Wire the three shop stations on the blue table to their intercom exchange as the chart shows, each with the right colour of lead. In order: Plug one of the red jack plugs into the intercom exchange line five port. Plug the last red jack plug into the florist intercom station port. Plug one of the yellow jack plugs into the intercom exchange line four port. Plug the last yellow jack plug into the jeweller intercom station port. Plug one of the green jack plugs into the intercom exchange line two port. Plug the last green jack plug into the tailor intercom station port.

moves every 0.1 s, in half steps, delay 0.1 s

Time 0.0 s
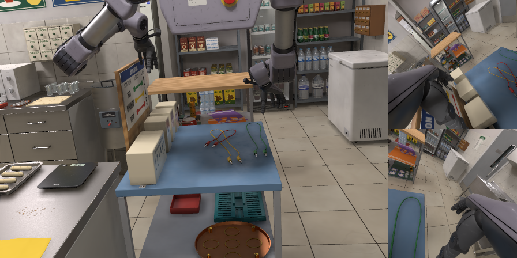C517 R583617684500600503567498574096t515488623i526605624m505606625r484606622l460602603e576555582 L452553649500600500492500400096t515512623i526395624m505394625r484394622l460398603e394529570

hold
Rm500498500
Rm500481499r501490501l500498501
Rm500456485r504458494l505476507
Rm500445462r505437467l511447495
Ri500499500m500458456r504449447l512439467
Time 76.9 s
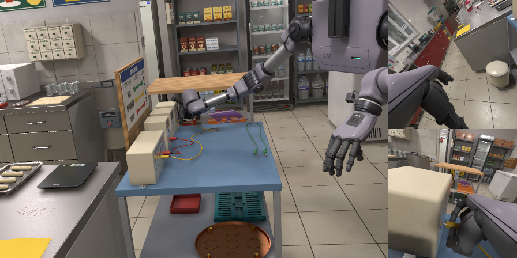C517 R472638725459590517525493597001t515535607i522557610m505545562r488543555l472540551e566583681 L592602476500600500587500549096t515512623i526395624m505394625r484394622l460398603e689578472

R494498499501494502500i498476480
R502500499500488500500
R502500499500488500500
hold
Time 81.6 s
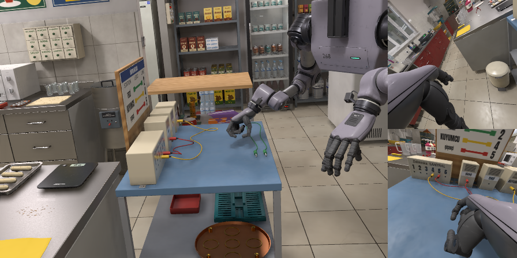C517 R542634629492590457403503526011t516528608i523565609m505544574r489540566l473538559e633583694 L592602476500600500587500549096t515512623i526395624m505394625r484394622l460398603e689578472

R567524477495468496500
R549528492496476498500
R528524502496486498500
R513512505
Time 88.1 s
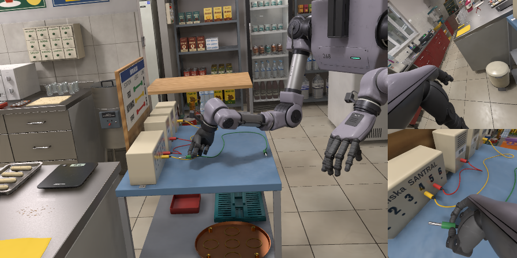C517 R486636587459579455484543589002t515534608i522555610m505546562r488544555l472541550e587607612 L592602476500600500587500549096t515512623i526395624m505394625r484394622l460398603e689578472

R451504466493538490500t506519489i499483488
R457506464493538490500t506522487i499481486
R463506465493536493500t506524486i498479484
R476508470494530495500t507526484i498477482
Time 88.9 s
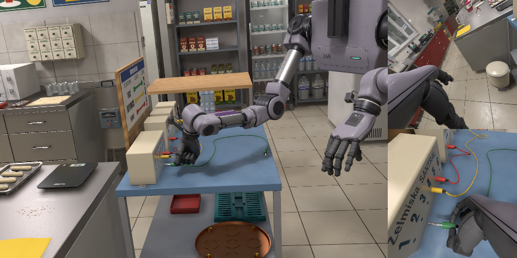C517 R473639577450580466523550584001t514535608i522555610m505546562r488544555l472540551e567593599 L592602476500600500587500549096t515512623i526395624m505394625r484394622l460398603e689578472

Rt506512493i499488493
hold
Rm500500501r500500501
hold
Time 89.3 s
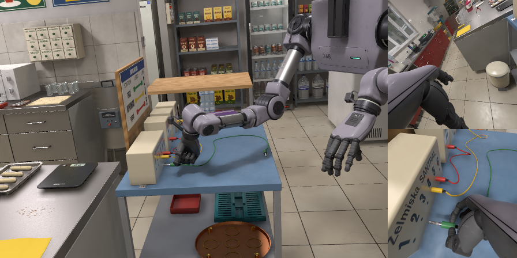C517 R473639577450580466523550584002t516534608i522555610m505546561r488544555l472541550e567593599 L592602476500600500587500549096t515512623i526395624m505394625r484394622l460398603e689578472

hold
hold
hold
hold
R492498503498498494500
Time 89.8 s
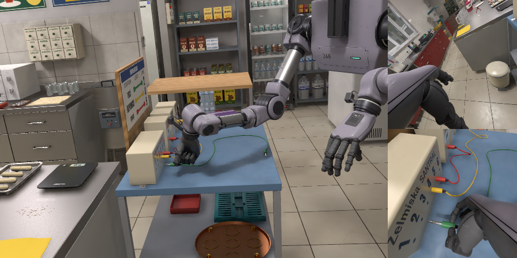C517 R473639577450580466523550584002t516534608i522555610m505546562r488544556l472541550e567593599 L592602476500600500587500549096t515512623i526395624m505394625r484394622l460398603e689578472

R484496504499498488500
R477494506t504515493i499487492l500499501
R478498504499500496500t504513494i499488493
R481502504
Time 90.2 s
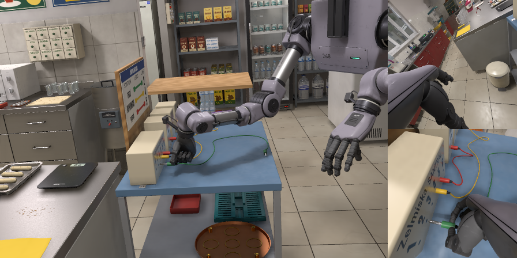C517 R470638577454582466525549584002t516534608i522555610m505546562r488544556l472541550e563590599 L591602476500600500587500549096t515512623i526395624m505394625r484394622l460398603e689578472

R475498503
R471496501500502497500
R470496502499506496500
R465494503500508497500t504515493i499487492
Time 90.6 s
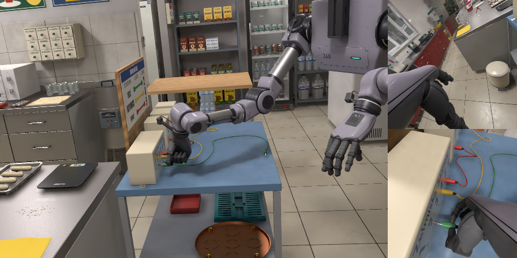C517 R465638578456583466527549583002t516534608i522555610m505546562r488544556l472540551e556584599 L592602476500600500587500549096t515512623i526395624m505394625r484394622l460398603e689578472

R462494505500506497500t505517491i499485490r500499500
R460492502499506498500t506519490i499483488
R455490503499506498500t508521488i499481486
R464488504t508523487i498479485
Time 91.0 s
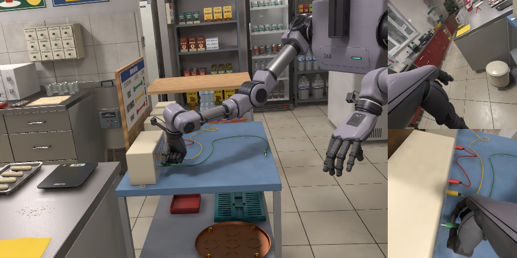C517 R461638578457584468532548582001t513535607i522555609m505546562r488543556l472540551e551578597 L593602476500600500587500549096t515512623i526395624m505394625r484394622l460398603e689578472

R475490503t506524486i498477482
R491494501501494504500
R501498502500490507500
R501498502500492507500
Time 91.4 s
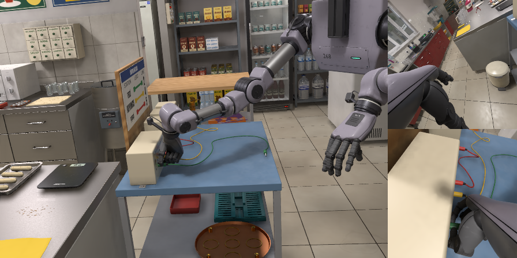C517 R459638578456584467531548582000t512535607i522555610m505546562r488543556l472540551e548575597 L592602476500600500587500549096t515512623i526395624m505394625r484394622l460398603e689578472

hold
R500498500
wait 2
Rt504513494i499487492
Rt500500499i500499500
R503498500t500499500i500501500
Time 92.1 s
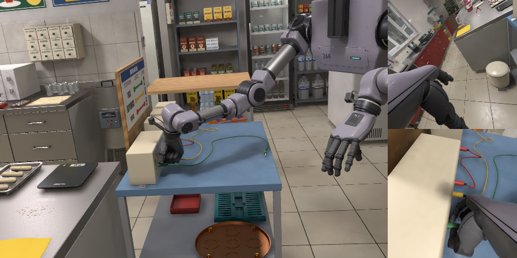C517 R459638578455583466528549583001t513535607i522555610m505546562r488543556l472540551e550578598 L592602476500600500587500549096t515512623i526395624m505394625r484394622l460398603e689578472

R504496502501498502500
R513482508501494502500t500500499i500500499
R523468515502488503500t500499499i500500499
R538454519503480505500t500495500i500505500m500500501
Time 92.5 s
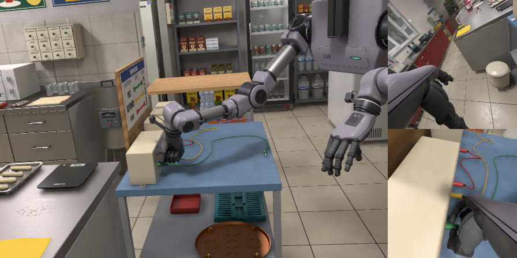C517 R461635579455583466525549584003t512533607i522557610m505546562r488543556l472540551e554584600 L592602476500600500587500549096t515512623i526395624m505394625r484394622l460398603e689578472

R551450520505472506500t502494501i501508500m500499505r500498505l500499504
R563462519506464508500t502496501m500498507r500497506l501497505
R566482517507462510500t502499501m500498507r500498508l501498506
R573498519509460509500m500499506r500499506l500499504
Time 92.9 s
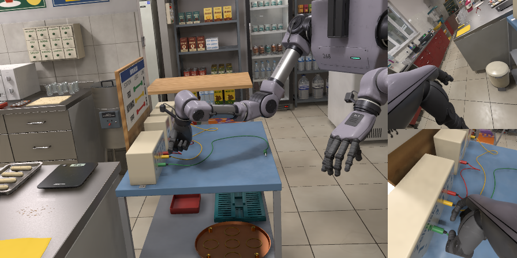C517 R469627583458582460508547588011t514528608i522564610m505544567r489541560l473539554e563593604 L592602476500600500587500549096t515512623i526395624m505394625r484394622l460398603e689578472

R576504527509460509500m500500505r500500504l500500503
R579510532507460510500t501500500l500500502
R582512535507460510500
R586514537507460510500l500500501
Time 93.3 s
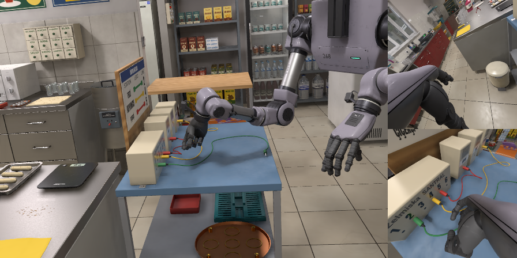C517 R487627589465581453476541588011t515528608i522565610m505544574r489540566l473538559e586607613 L592602476500600500587500549096t515512623i526395624m505394625r484394622l460398603e689578472

R586512537507462510500
R584512535507462510500
R582512535507460510500
R582512535507460510500
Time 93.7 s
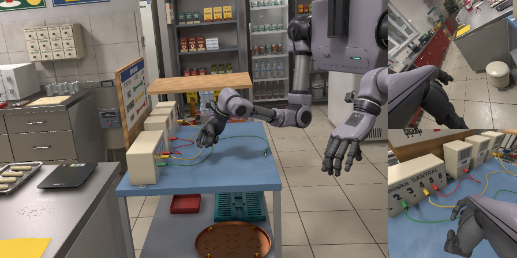C517 R503629595472582450453534581011t516528608i522565610m505544574r489540566l473538559e602611620 L592602476500600500587500549096t515512623i526395624m505394625r484394622l460398603e689578472

R586512537507460510500
R586514537506462508500
R584514535506462508500
R583512537507460510500
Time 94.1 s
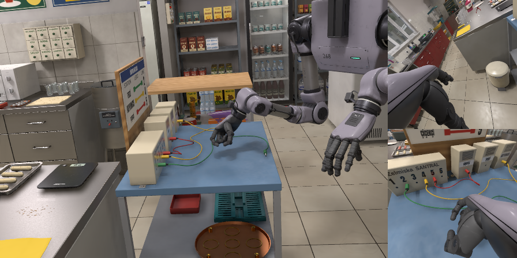C517 R521632603481583447430527566011t516528608i522565610m505544574r489540566l473538560e622611633 L592602476500600500587500549096t515512623i526395624m505394625r484394622l460398603e689578472

R586512537507460510500
R583512537507462510500
R584512535507460510500
R584512535507460510500
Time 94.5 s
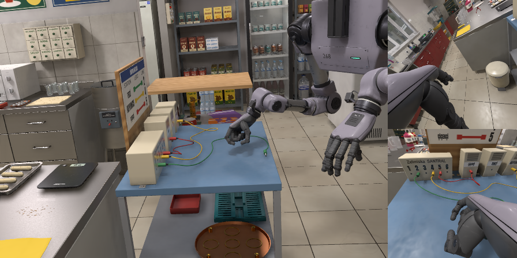C517 R538634610490585448413518546011t516528608i522565610m505544574r489540566l473538560e641605649 L592602476500600500587500549096t515512623i526395624m505394625r484394622l460398603e689578472

R584512535506462508500
R583514537506462508500
R578516537504462509500
R560518536503472508500
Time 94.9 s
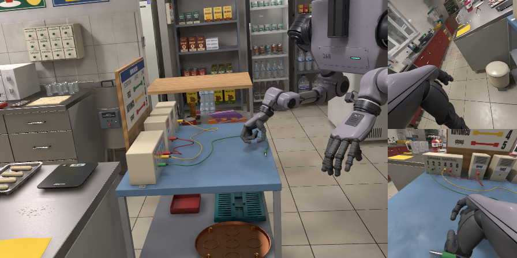C517 R555637617499587451403510521011t516528608i522565610m505544574r489540566l473538560e656590668 L592602476500600500587500549096t515512623i526395624m505394625r484394622l460398603e689578472

R542520531502480503500
R520514518501490502500
R507506507
hold
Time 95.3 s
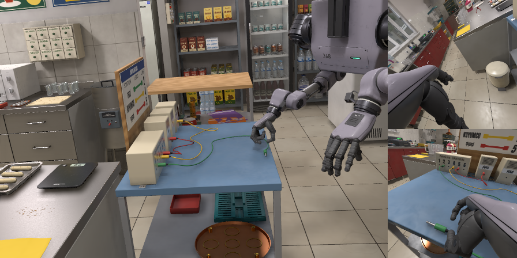C517 R565640624503588453400506505011t516528608i522565610m505544574r489540566l473538560e658577682 L592602476500600500587500549096t515512623i526395624m505394625r484394622l460398603e689578472

hold
hold
hold
hold
R498510484500504500500
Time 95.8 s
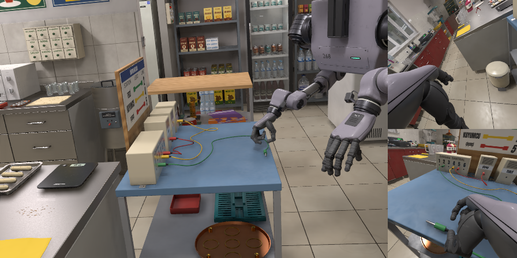C517 R565641624503588453400506505011t516528608i522565610m505544574r489540566l473538560e659577683 L592602476500600500587500549096t515512623i526395624m505394625r484394622l460398603e689578472

R498522470500508500500
R499530464500508500500
R498532477500506500500
R498530494
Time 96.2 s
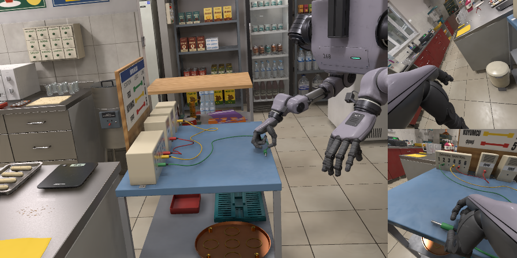C517 R565645618500588453401506510011t516528608i522565610m505544574r489540566l473538560e663583669 L592602476500600500587500549096t515512623i526395624m505394625r484394622l460398603e689578472

R500524500
R501516502
R500506500
hold
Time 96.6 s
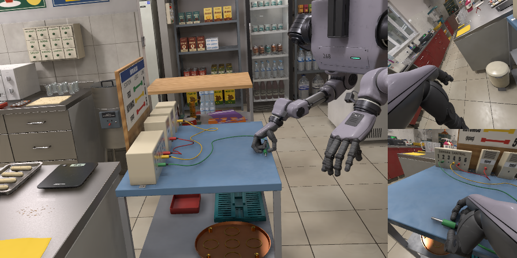C517 R565649618500588452401506511011t516528608i522565610m505544574r489540566l473538560e663585666 L592602476500600500587500549096t515512623i526395624m505394625r484394622l460398603e689578472

hold
Rt499503501i499496500
Rt499504501i499495500
Ri499495500
Rt499503500i499495500
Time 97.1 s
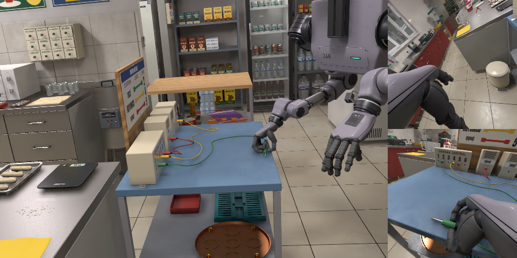C517 R565649618500588453401506511006t516531608i522561610m505544574r489540566l473538560e663585666 L592602476500600500587500549096t515512623i526395624m505394625r484394622l460398603e689578472

Ri499495500
Rt499500500i500499500
Rt500501499i500497498l500500499
Rt501505498i500494496m500500497r500500497l500500497
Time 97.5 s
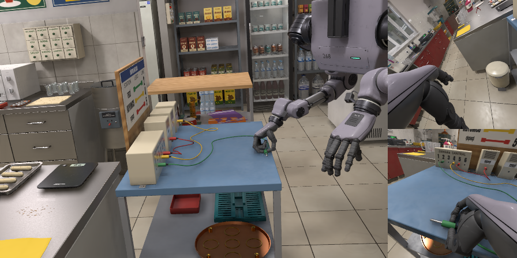C517 R565649618500588453401506511004t516532608i522558610m505544574r489540566l473538560e663585666 L592602476500600500587500549096t515512623i526395624m505394625r484394622l460398603e689578472

Rt501508497i500491495
Rm500500497r500500497
R500492500t500506498i499494497m500500497r500500497l500500498
R500476500t500505499i499495498m500500497l500500498
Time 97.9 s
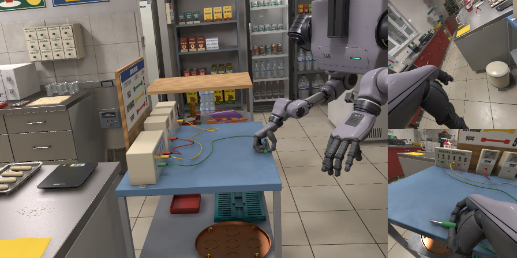C517 R565649618500588453401506511002t515533607i522556609m505544570r489540562l473538556e663585666 L592602476500600500587500549096t515512623i526395624m505394625r484394622l460398603e689578472

R500462500t501504499i500496498m500500497r500500497l500500498
R500454500i500496498m500500497r500501497l500500498
R500454500m500500497l500501498
R500460500m500500497r500501498l500501498
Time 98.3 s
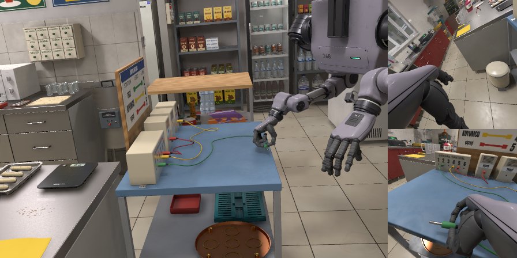C517 R565641618500588453401506511002t515533608i522556609m505544567r488541559l473538554e664584666 L592602476500600500587500549096t515512623i526395624m505394625r484394622l460398603e689578472

R500472500
hold
Rm500501499r500501499l500501499
hold
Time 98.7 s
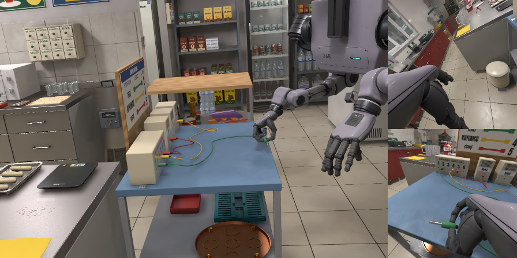C517 R565637618500588453401506511003t515533608i522556609m505544564r488542557l472539552e665583667 L592602476500600500587500549096t515512623i526395624m505394625r484394622l460398603e689578472

hold
R481492514500502500500t502507497i500493496r500500501
R459484529500504500500t502511496i499489494
R442482542503516500500t502512495i499489493r500501500
R437484545503528500500t502512495i499488493m500500499r500501499
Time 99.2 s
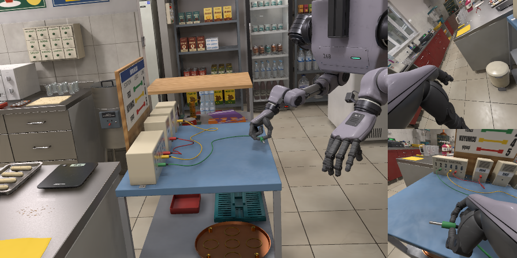C517 R560635622499588453401506513002t515533607i522556609m505545564r488542557l472540552e659582676 L592602476500600500587500549096t515512623i526395624m505394625r484394622l460398603e689578472

R441490538501536502500t503514494i499487492l500501499
R444492538501538502500t504516493i499485491
R445492540501540502500t505519491i499483489
R446494541503540500500t506521489i499481487
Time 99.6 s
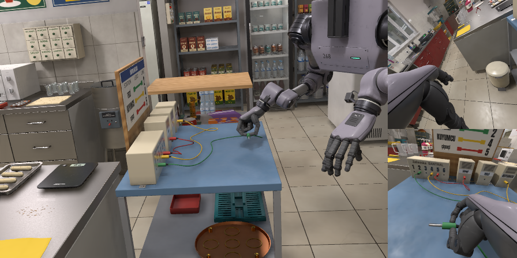C517 R547633630488588455407506537001t513534608i522555609m505545563r488543556l472540551e645582689 L592602476500600500587500549096t515512623i526395624m505394625r484394622l460398603e689578472

R447496543503540500500t507523487i499479484
R447498546503540500500t508525485i499477482
R446498548503540500500
R446498551503540500500
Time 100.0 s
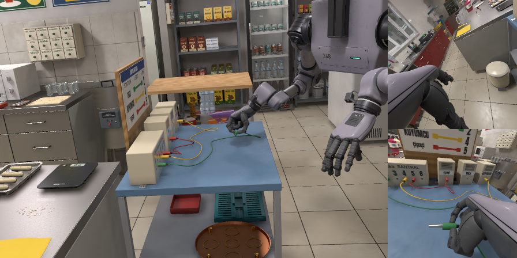C517 R534632640475589462423505563000t512535608i522555609m505545563r488543556l472540551e630584694 L592602476500600500587500549096t515512623i526395624m505394625r484394622l460398603e689578472

R445500557501540502500r500500499
R444500560500540500500
R442500564500540500500t508523486i498479484
R442500566502540499500t509524485i499478483
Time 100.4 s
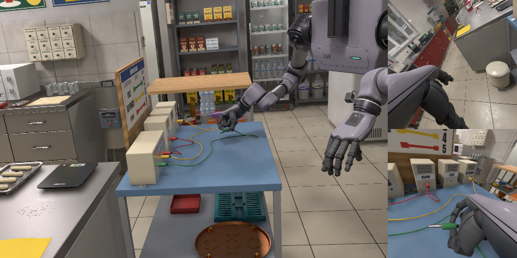C517 R524631651466589469441505580000t512535608i522555609m505545563r488543555l472540551e619581699 L592602476500600500587500549096t515512623i526395624m505394625r484394622l460398603e689578472

R441500569502538499500t509525484i498477482
R438500572501538502500
R435498574500538503500
R433498575498540501500
